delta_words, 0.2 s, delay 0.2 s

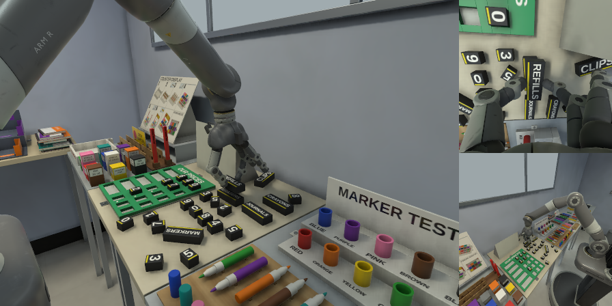R -5 330 761, 7 100 5, 81 -8 58, 29, tips 0 -29 175, 30 111 168, 0 24 178, -30 109 170. Base. Camera 1253, -1 32 95, 100 3 0

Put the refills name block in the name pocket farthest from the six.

R left 99 up 1 near 43 tipaway 0 close 15t500506498i500493504m500491497r500492504 B500500500
